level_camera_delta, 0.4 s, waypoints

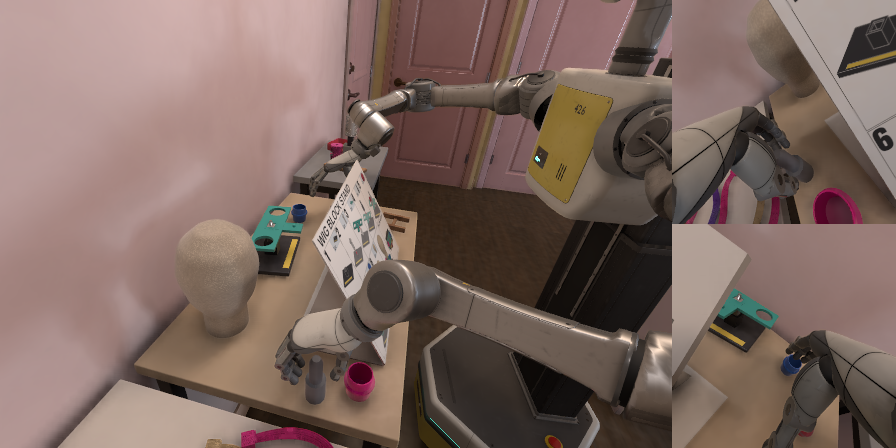R 21 438 932, -1 100 -9, -100 0 9, 104, tips 8 -19 128, 25 122 129, 6 122 130, -11 123 126. L -7 483 353, 0 100 0, 98 0 -17, 45, tips 14 -20 134, 24 -81 135, 6 -81 135, -11 -82 131. Base. Camera 558, 3 50 86, 100 -5 0

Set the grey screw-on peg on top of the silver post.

R500500500t500500500r500499501 L500532500500500500487t501494500i500506500m500508500r500507500 B500500500
